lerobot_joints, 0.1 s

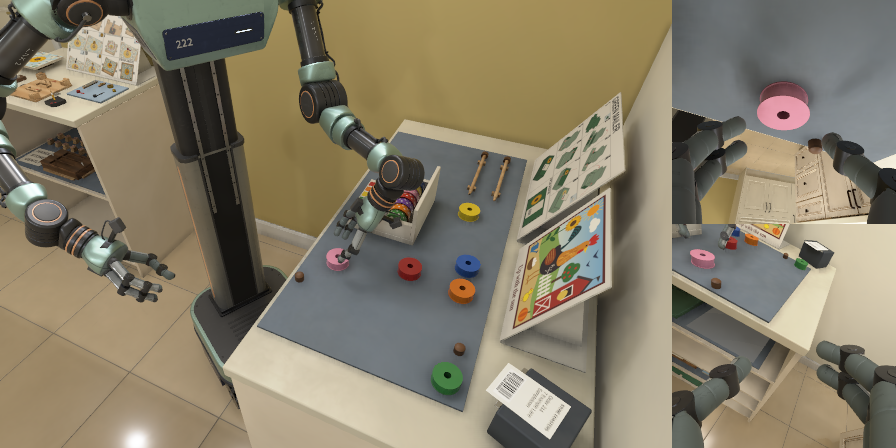R joints -36 50 105 121 -25 -25, 405 -310 125, 67 58 -47, 74 -55 37, 56, tips 0 -37 145, 12 36 146, -12 37 147. L joints 25 -6 66 21 -106 151, 478 86 69, -29 -41 -86, 81 -58 0, 65, tips 0 42 145, 12 -40 147, -12 -40 147. Torso joints 907. Base. Camera 1082 -358 782, -62 43 -66, 57 82 0
{"right_j1.pos": -35.7, "right_j2.pos": 50.1, "right_j3.pos": 104.9, "right_j4.pos": 120.8, "right_j5.pos": -25.3, "right_j6.pos": -25.3, "right_grip.pos": 45, "right_thumb_x.pos": 0.0, "right_thumb_y.pos": -37.2, "right_thumb_z.pos": 145.5, "right_index_x.pos": 11.5, "right_index_y.pos": 35.7, "right_index_z.pos": 146.4, "right_middle_x.pos": -11.5, "right_middle_y.pos": 36.6, "right_middle_z.pos": 147.2, "left_j1.pos": 24.6, "left_j2.pos": -6.5, "left_j3.pos": 65.5, "left_j4.pos": 20.6, "left_j5.pos": -106.1, "left_j6.pos": 151.0, "left_grip.pos": 52, "left_thumb_x.pos": 0.0, "left_thumb_y.pos": 41.9, "left_thumb_z.pos": 145.3, "left_index_x.pos": 11.5, "left_index_y.pos": -40.5, "left_index_z.pos": 146.5, "left_middle_x.pos": -11.5, "left_middle_y.pos": -40.3, "left_middle_z.pos": 147.0, "t1.pos": 907.0, "forward.pos": 0.0, "left.pos": 0.0, "turn_left.pos": 0.0}

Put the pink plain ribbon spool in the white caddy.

{"right_j1.pos": -35.6, "right_j2.pos": 50.1, "right_j3.pos": 104.9, "right_j4.pos": 120.8, "right_j5.pos": -25.3, "right_j6.pos": -25.2, "right_grip.pos": 45, "right_thumb_x.pos": 0.0, "right_thumb_y.pos": -37.5, "right_thumb_z.pos": 145.5, "right_index_x.pos": 11.5, "right_index_y.pos": 35.4, "right_index_z.pos": 146.5, "right_middle_x.pos": -11.5, "right_middle_y.pos": 36.3, "right_middle_z.pos": 147.1, "left_j1.pos": 24.7, "left_j2.pos": -6.4, "left_j3.pos": 63.8, "left_j4.pos": 20.5, "left_j5.pos": -104.6, "left_j6.pos": 150.3, "left_grip.pos": 52, "left_thumb_x.pos": 0.0, "left_thumb_y.pos": 41.6, "left_thumb_z.pos": 145.3, "left_index_x.pos": 11.5, "left_index_y.pos": -40.4, "left_index_z.pos": 146.5, "left_middle_x.pos": -11.5, "left_middle_y.pos": -40.5, "left_middle_z.pos": 147.0, "t1.pos": 907.0, "forward.pos": 0.0, "left.pos": 0.0, "turn_left.pos": 0.0}
